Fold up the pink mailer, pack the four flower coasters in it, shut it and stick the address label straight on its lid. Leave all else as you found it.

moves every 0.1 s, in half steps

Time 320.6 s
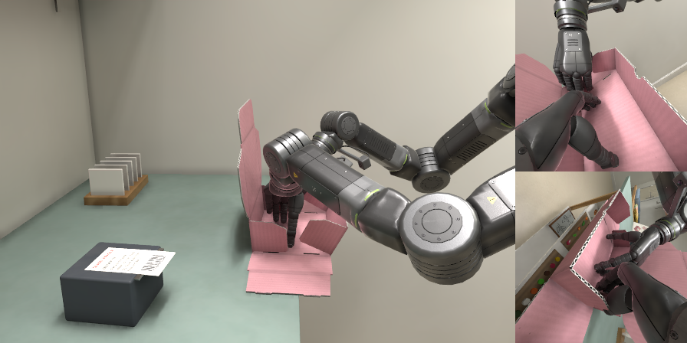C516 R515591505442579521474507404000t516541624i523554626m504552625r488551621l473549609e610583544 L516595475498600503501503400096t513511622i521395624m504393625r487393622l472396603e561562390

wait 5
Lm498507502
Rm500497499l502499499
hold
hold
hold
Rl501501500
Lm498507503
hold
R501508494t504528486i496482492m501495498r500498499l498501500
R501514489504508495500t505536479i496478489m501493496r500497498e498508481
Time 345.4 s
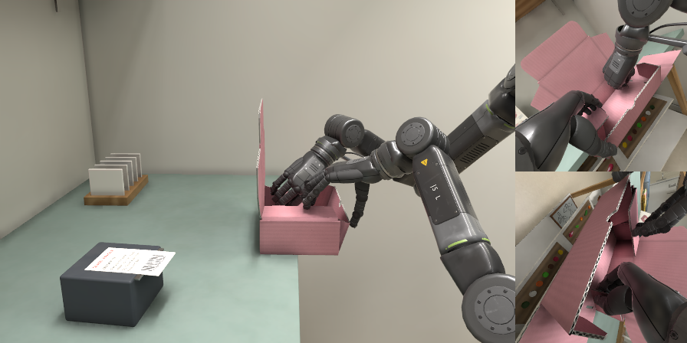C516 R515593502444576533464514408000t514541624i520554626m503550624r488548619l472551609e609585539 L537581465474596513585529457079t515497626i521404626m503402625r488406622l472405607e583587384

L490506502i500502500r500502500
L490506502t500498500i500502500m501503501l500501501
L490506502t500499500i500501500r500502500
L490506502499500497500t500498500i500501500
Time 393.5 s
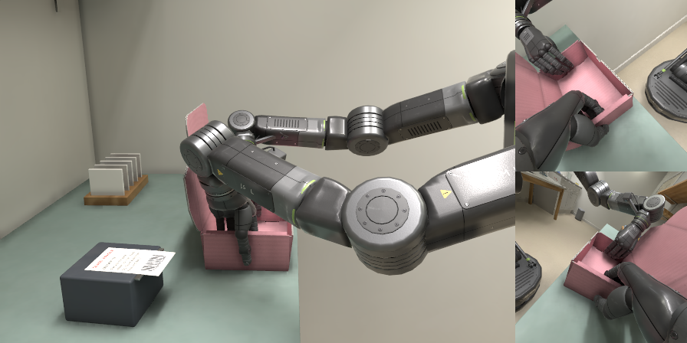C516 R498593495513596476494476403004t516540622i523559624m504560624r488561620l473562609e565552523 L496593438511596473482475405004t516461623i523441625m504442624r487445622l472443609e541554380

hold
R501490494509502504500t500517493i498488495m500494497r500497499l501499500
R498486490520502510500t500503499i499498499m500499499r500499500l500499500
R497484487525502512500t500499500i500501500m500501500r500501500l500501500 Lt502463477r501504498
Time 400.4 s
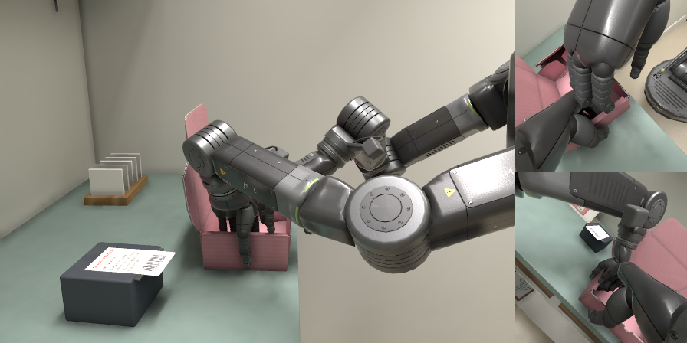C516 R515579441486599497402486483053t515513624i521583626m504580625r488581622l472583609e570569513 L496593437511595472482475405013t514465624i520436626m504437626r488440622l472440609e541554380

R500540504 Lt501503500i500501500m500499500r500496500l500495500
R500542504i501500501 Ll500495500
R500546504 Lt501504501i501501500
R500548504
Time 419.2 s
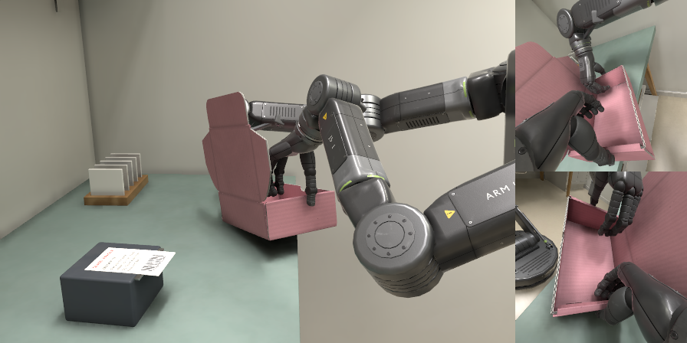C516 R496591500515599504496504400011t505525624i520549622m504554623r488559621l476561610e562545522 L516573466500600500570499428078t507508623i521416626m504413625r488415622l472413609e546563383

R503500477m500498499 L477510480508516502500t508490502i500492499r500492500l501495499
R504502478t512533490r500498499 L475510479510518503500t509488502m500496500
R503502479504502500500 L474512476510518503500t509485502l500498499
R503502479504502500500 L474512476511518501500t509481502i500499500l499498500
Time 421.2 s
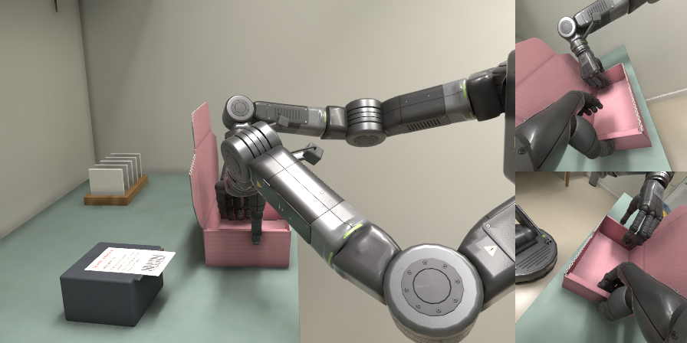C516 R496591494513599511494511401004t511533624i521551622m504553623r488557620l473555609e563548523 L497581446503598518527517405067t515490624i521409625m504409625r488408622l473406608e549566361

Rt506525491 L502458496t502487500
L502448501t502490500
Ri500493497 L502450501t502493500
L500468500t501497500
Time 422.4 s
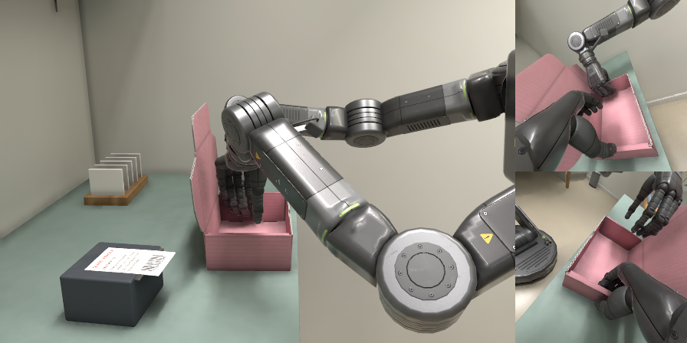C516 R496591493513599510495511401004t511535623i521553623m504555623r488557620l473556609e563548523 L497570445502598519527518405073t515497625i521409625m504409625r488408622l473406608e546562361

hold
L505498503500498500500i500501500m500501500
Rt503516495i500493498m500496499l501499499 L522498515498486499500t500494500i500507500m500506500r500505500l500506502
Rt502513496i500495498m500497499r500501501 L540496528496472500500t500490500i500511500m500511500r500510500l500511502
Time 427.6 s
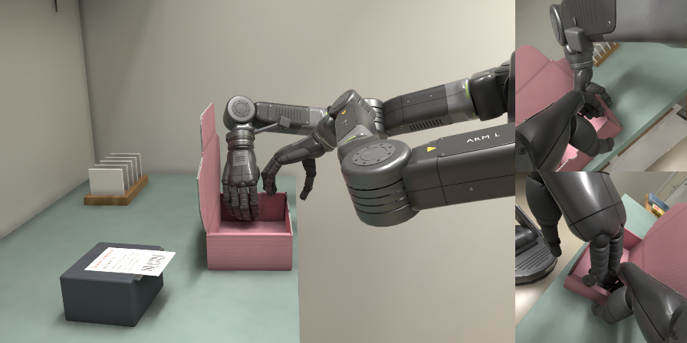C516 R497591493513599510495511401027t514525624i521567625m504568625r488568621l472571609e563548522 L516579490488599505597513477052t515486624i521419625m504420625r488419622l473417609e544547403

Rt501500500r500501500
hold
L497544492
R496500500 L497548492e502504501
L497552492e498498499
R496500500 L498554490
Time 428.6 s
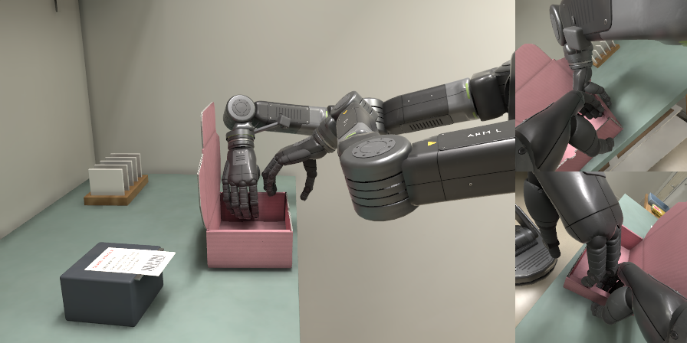C516 R497591493513599510495511401027t515525624i521568625m504568625r488569621l472571609e563548522 L516579490486599506596515477052t515486624i521418625m504420625r488419622l473417609e543545403

Li499504501
Li499504501
hold
R492504503 Li499504501
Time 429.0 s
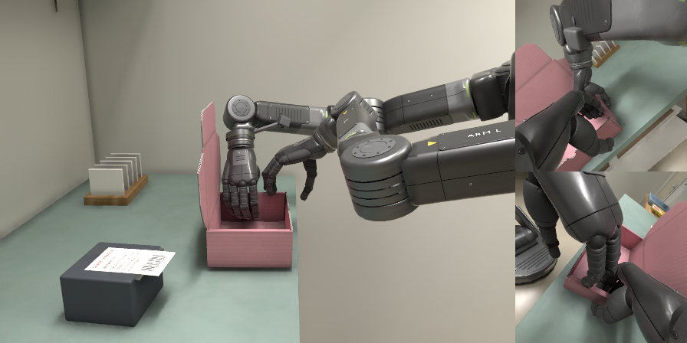C516 R497591493513599510495511401027t515525624i521568625m504568625r488569621l472571609e563548522 L516579490486599507596515477052t515486624i521418625m504420625r488419622l473417609e543545402

R490506502 Li499505501
hold
hold
R495502502
Li499506501
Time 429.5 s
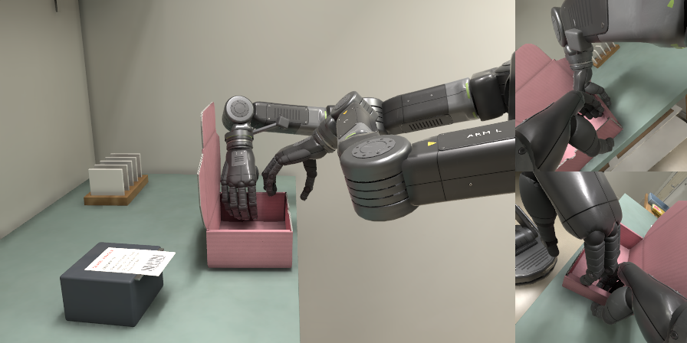C516 R496592493513599510495511401027t515525624i521568625m504568625r488569621l472571609e562547521 L516579490486599507596515477052t515486624i521418625m504420625r488419622l473417609e543545402

R495494502t500499500i500502500m500501500r500501500l500501500
R496476505
R495462506497498501500 L498538490i500506501e500494504
R495458506496496505500 L501504489e491460505
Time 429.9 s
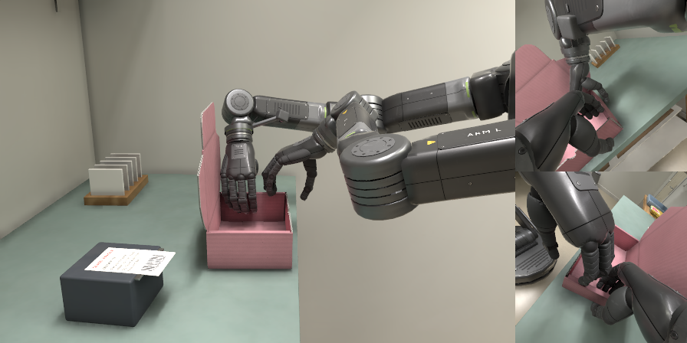C516 R496587494512599510495510401029t515525624i521570625m504569625r488570621l472571609e562545522 L517579490487599506596514477052t515486624i521418626m504420625r488419622l473417609e542544402

R496456505494496504500 L505472485491498487500t500495500i500507500m500505500r500505500l500505500e484434497
R499452502494496504500 L510442476495502493500t500489500i500511499m500511500r500511500l500510500e480420481
R504448497496496505500 L516424454500512500500i500508499r500511500l500510500e475414452
R507448495496496505500 L516434426502522505500t500492499i500508499m500501500e473436411
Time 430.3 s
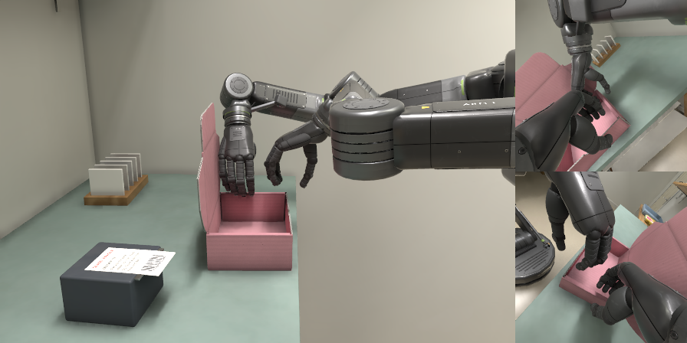C516 R495577495509599506498506400030t515525624i521570625m504569625r488570621l472572609e562542524 L518570485490599503596510474035t515478625i521428625m504428625r488428622l473425609e538528397

R513444495494502504500t500504500i500497500m500496500r500496500l500496500 L513444406505528509500t500501500i500502500m500502500r500502500l500501500e478464382
R529432494487512503500 L508450402505532509500t500498500i500502500m500502500l500501500e487480371
R547422494483520503500m500497500 L508450402505532509500t501484496i500507498m500507498e498484368
R555416496482526505500t500501500i500501500 L510448402505532509500t500498500i500501500m500501500e510486367
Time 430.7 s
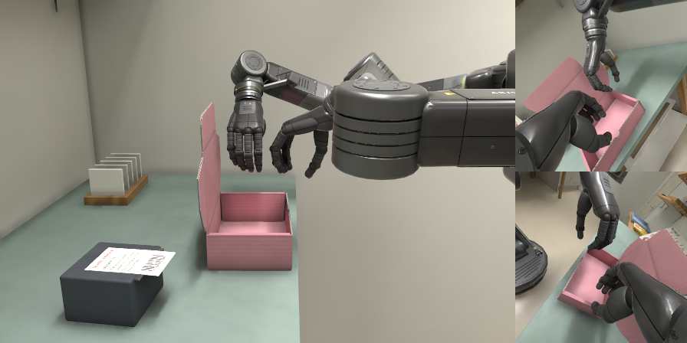C516 R500562493506600497490497400023t515528624i521567625m504565625r488566621l472568609e567542532 L520558464484598510587518454026t515473624i521433625m504431625r488430622l473428609e535521370

R557414492482526505500t500505499i500499500m500499500 L510448402505532509500t500502500i500498500e523488367
R556412490482526505500t500500501m501500500 L508448402505532509500t499509502i500495501m500498501e535492366
R556414490482526505500t500502500i500499500m500499500 L506448401505532507500e548494365
R556416490484524505500t500498501m500501500 L506450401508532506500e563496373
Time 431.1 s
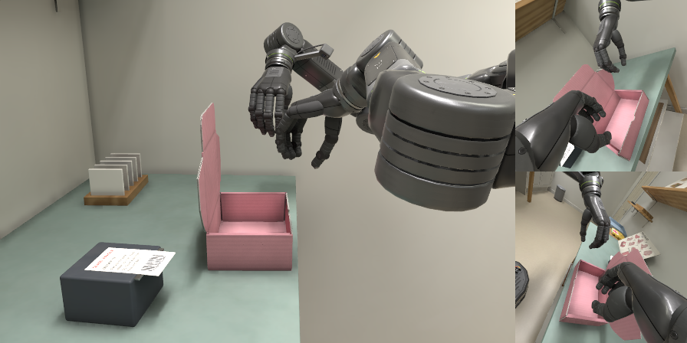C516 R512543492499599483471484406021t515530624i521566625m504565625r488566621l472568609e576543543 L522547444481597517572526436029t515475624i521431625m504431625r488430622l473428609e543519341

R555414492483524507500i500499501 L506450402508530506500e574494376
R555414492484526510500 L506452402508530506500
R555416492484526510500t500499500 L507450403508530506500
R556416490484524510500 L506450402508530506500
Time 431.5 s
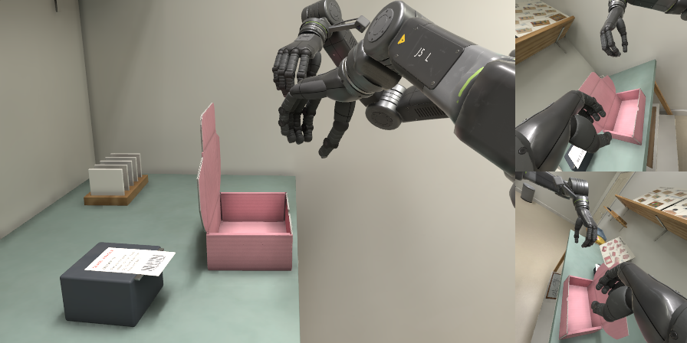C516 R524524490488596473455470416022t515529625i521566626m504566625r488566621l472568609e584541550 L523536423481594527554533423030t515476624i521431625m504431625r488430622l473428609e561519316

R556416490486524511500 L505452404511530505500
R556414490486524511500 L504452402511532505500
R546430492489520508500 L504458419511526505500
R524466496494510504500 L503480462
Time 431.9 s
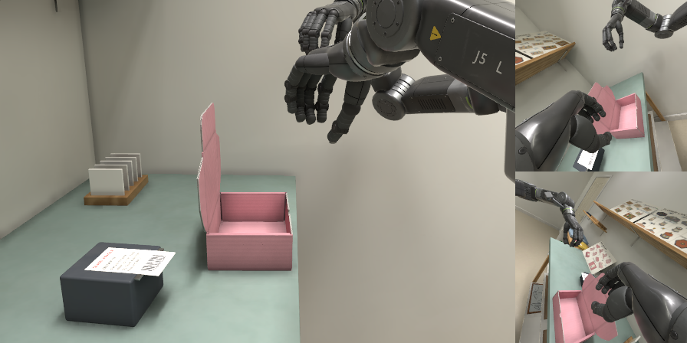C516 R535507487475591467445459428022t515528625i521565626m504566625r488566621l472568609e589535555 L525526404483591539535542416030t515476624i521431625m504431625r488430622l473428609e578521304

L500496491
hold
hold
hold
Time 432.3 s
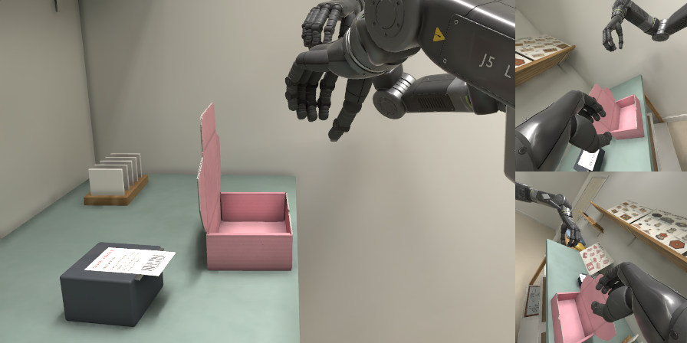C516 R535506487475591466444458429022t515528625i521565626m504566625r488566621l472568609e590535555 L524526403484591539534542416030t515476624i521431625m504431625r488430622l473428609e579521303

hold
R504498500
R507496499
R506496501
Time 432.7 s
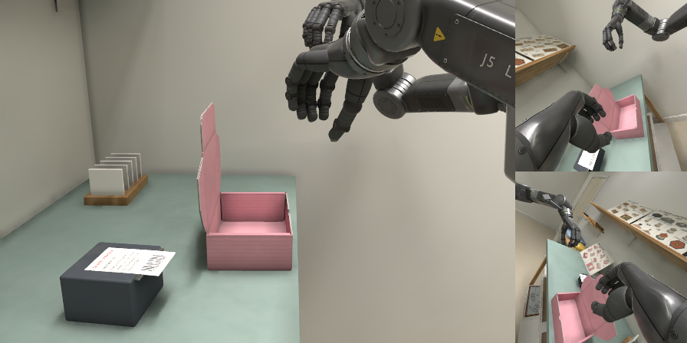C516 R536506487475591466444458429022t515528625i521565626m504566625r488566621l472568609e590535555 L524526403484591539534542416030t515476624i521431625m504431625r488430622l473428609e579521303

hold
hold
hold
B500499502
B502495509
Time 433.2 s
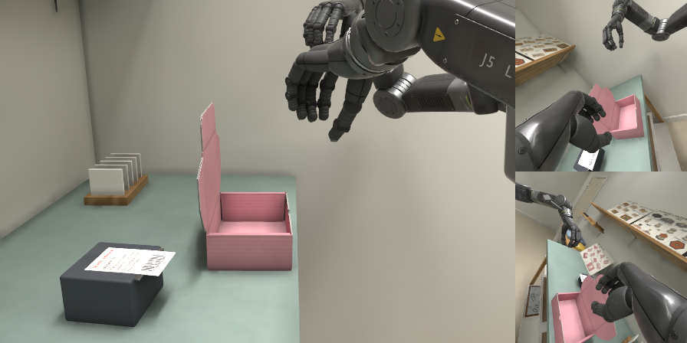C516 R536506487475591466444458429022t515528625i521565626m504566625r488566621l472568609e590535556 L525526403484591539534542416030t515476624i521431625m504431625r488430622l473428609e579521303

B504488521
B506481533
R501500507500500500500 B509475542
B511470551
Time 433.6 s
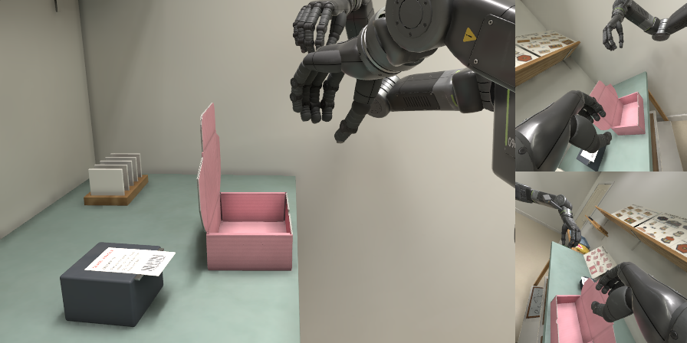C516 R530505485478591464451458424022t515528625i521565626m504566625r488566621l472568609e577535559 L526525400480591538542543420030t515476624i521431625m504431625r488430622l473428609e589521307

B513465560
B515462567
R499500502 B516459573
B517457576
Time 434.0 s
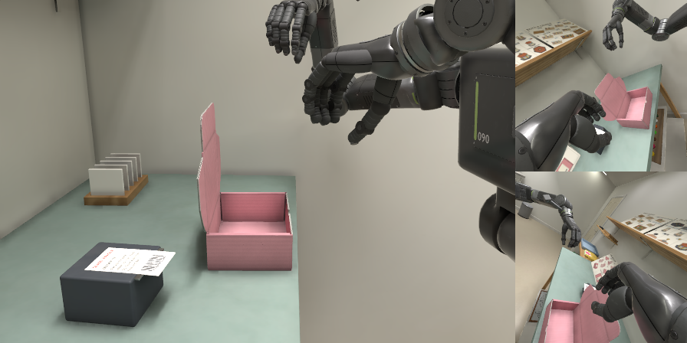C516 R516506481485591461467458415022t515528625i521565626m504566625r488566621l472568609e548535562 L529525396473591533557542430030t515476624i521431625m504431625r488430622l473428609e610521317

B518455578
B517456576
B516457576
B516460571
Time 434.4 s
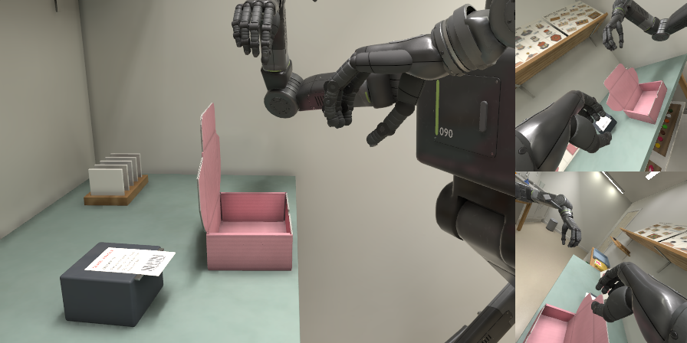C516 R501506472495591458488458410022t515528625i521565626m504566625r488566621l472568609e513535558 L534525393466591526572542445030t515476624i521431625m504431625r488430622l473428609e631521335

B515462566
B513465561
B511471551
B509476542
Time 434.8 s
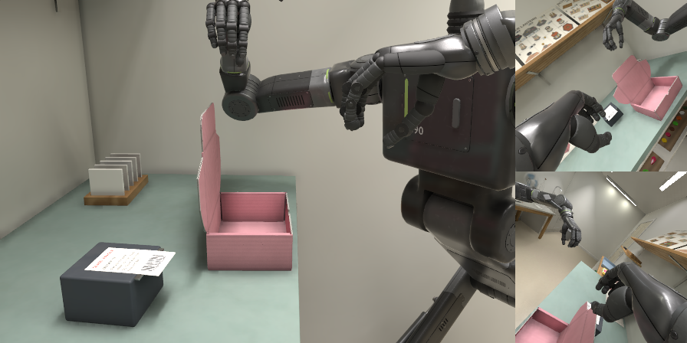C516 R491506463503591458505458409022t515528625i521565626m504566625r488566621l472568609e487535549 L538526391462591519581542459030t515476624i521431625m504431625r488430622l473428609e645521351

B506482532
B504488522
B502494510
hold
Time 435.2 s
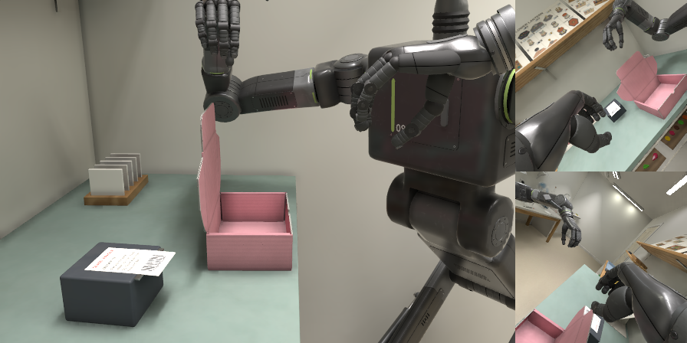C516 R488506458506591458511458410022t515528625i521565626m504566625r488566621l472568609e478535544 L540526390461591516584542465030t515476624i521431625m504431625r488430622l473428609e649521359

hold
hold
hold
hold
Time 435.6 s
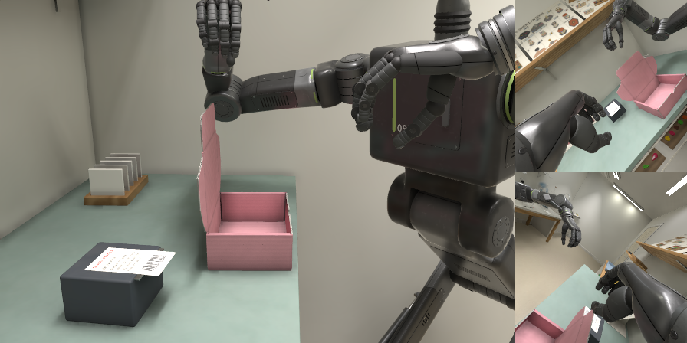C516 R488506458506591459511458410022t515528625i521565626m504566625r488566621l472568609e478535544 L540526390461591516584542465030t515476624i521431625m504431625r488430622l473428609e649521358

R467520526505500503500
R436540549509502504500
R424548560512502503500
R422548560513502504500
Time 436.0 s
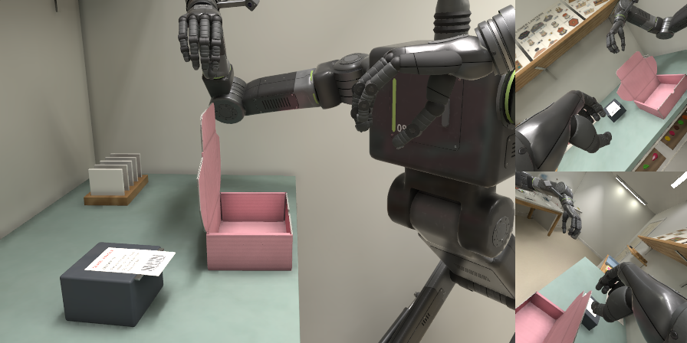C516 R477513467503593464511464408022t515528625i521565626m504566625r488566621l472568609e481538552 L540526390461591516584542465030t515476624i521431625m504431625r488430622l473428609e649521358

R423548556513502504500
R425550557513502504500
R424548559513502506500
R425546557513504506500
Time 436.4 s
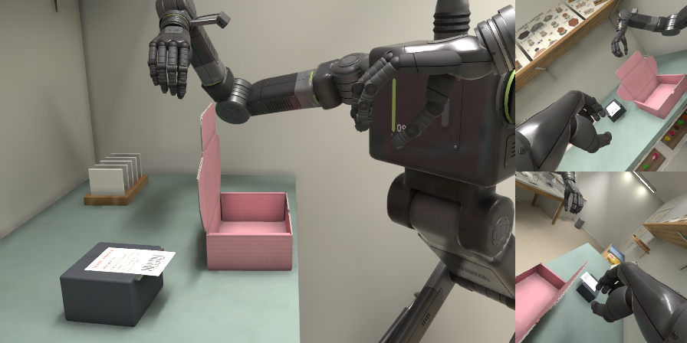C516 R460524479500596472511473404022t515528625i521565626m504566625r488566621l472568609e484539560 L540526390461591516584542465030t515476624i521431625m504431625r488430622l473428609e649521358

R427548558515504505500
R426550560515504505500
R426548560513504506500
R428548560513504506500
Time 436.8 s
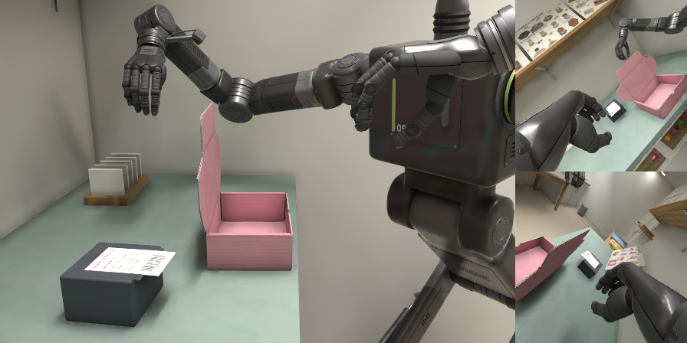C516 R443535492496598482509483402022t515528625i521565626m504566625r488566621l472568609e486539563 L540526390461591516584542465030t515476624i521431625m504431625r488430622l473428609e649521358

R428550560513504509500
R431550560513504509500
R432550560511506510500
R432550560511506510500
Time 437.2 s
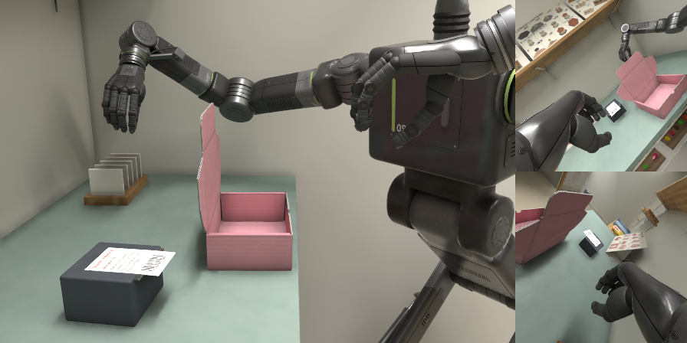C516 R426547506489599491506492401022t515528625i521565626m504566625r488566621l472568609e486539563 L540526390461591516584542465030t515476624i521431625m504431625r488430622l473428609e649521358

R432550560510508512500
R432552560507508512500
R433552563507508512500
R439548557507508512500
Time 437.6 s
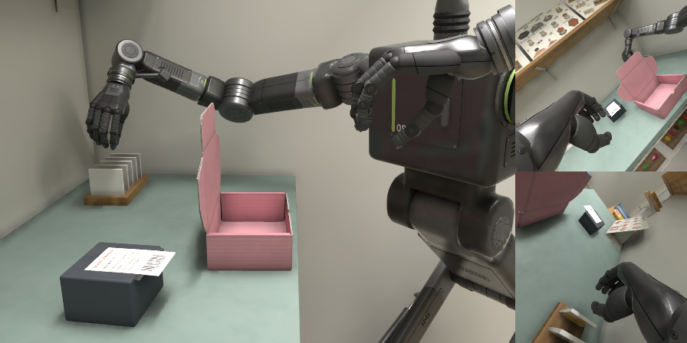C516 R411559520482598498501498400022t515528625i521565626m504566625r488566621l472568609e485539562 L540526390461591516584542465030t515476624i521431625m504431625r488430622l473428609e649521358

R464530533505506509500
R490508511
hold
hold
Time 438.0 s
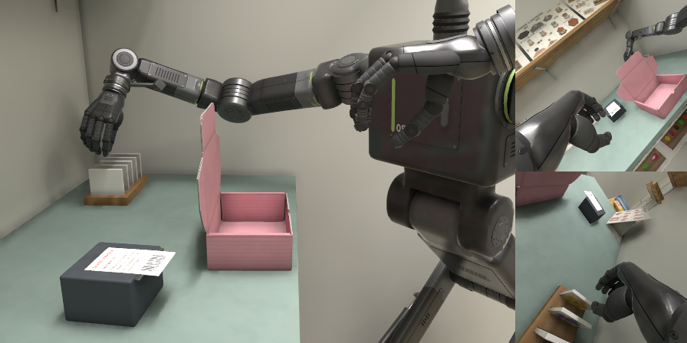C516 R406563525478598500498500400022t515528625i521565626m504566625r488566621l472568609e485539561 L540526390461591516584542465030t515476624i521431625m504431625r488430622l473428609e649521358

hold
hold
R501496498
R500494496
hold
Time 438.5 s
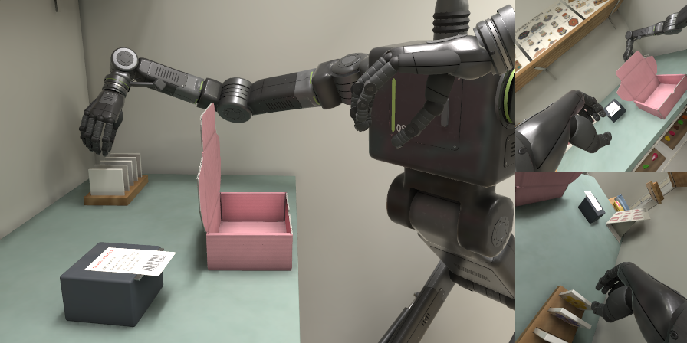C516 R406563524478598500498500400022t515528625i521565626m504566625r488566621l472568609e484539560 L540526390461591516584542465030t515476624i521431625m504431625r488430622l473428609e649521358

R503496499
hold
hold
R499528502
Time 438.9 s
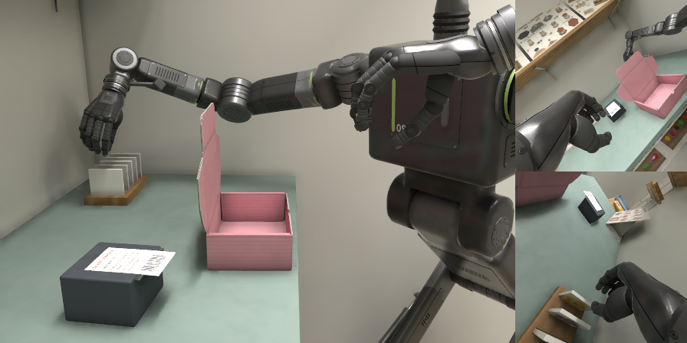C516 R405563524478597500498500400022t515528625i521565626m504566625r488566621l472568609e484539560 L540526390461591516584542465030t515476624i521431625m504431625r488430622l473428609e649521358

R499558502500498500500
R501560503e509518509
R502546501
R502538501
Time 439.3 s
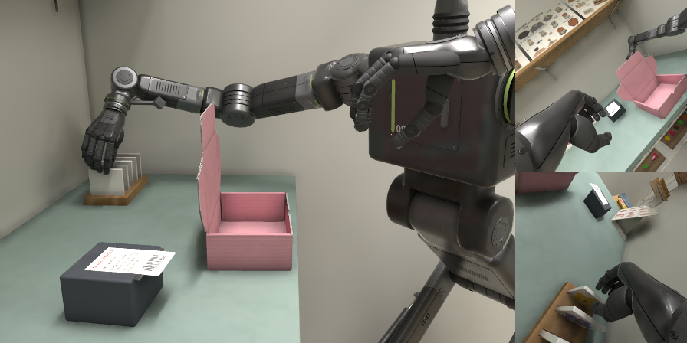C516 R405576525478598500499500400022t515528625i521565626m504566625r488566621l472568609e486542562 L540526390461591516584542465030t515476624i521431625m504431625r488430622l473428609e649521358

R503534499
R503520499
hold
hold
Rt500503500i500496500m500497500r500498500l500498500
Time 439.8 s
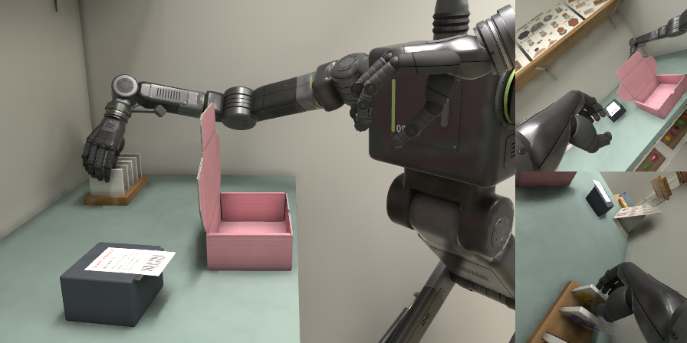C516 R405580524478598500499500400022t515528625i521565626m504566625r488566621l472568609e487544562 L540526390461591516584542465030t515476624i521431625m504431625r488430622l473428609e649521358

R502498501t500505500i500494500m500495500r500496500l500496500
Rt500505500i500493500r500496500l500495500
Rt500505500i500493500m500495500r500496500l500496500
Rt500505500i500493500m500495500r500496500l500496500
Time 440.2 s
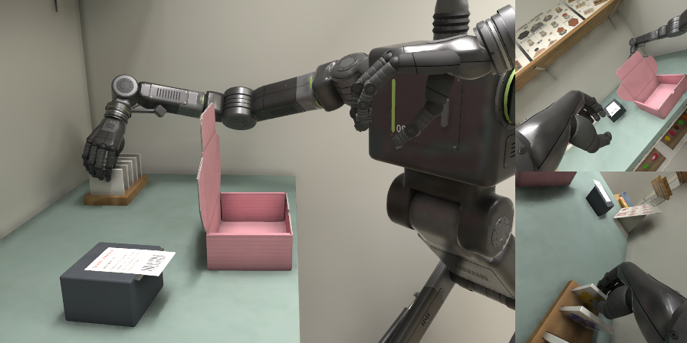C516 R405580525478598500499500400010t515534625i521557626m504560625r488561621l472562609e487544562 L540526390461591516584542465030t515476624i521431625m504431625r488430622l473428609e649521358

Rt500505500i500493499m500495500r500496500l500496500
Rt500503500i500494499m500495500r500496500l500496500
Rt500500499i500498499m500495500r500496500l500496500
Rt500500499m500495500r500496500l500496500
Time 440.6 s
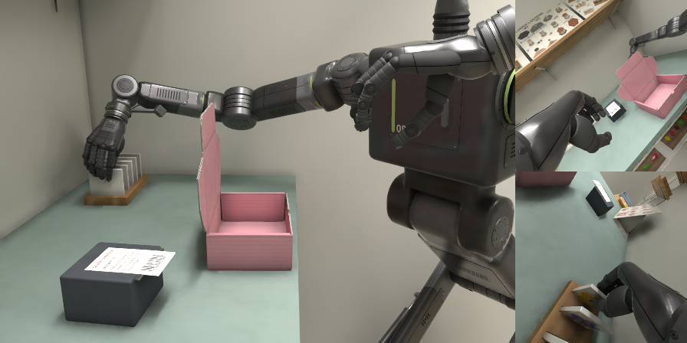C516 R405580525478598500499500400005t515534625i521554626m504555626r488557621l472558609e487544562 L540526390461591516584542465030t515476624i521431625m504431625r488430622l473428609e649521358

Rt500507498i499496498m500500499r500493500l500493500
Rt501515496i499493498m500500499r500492500l500493500
Rt502521493i499490497m500498498r500494500
Rt502521493i499489496m500496498r501497498
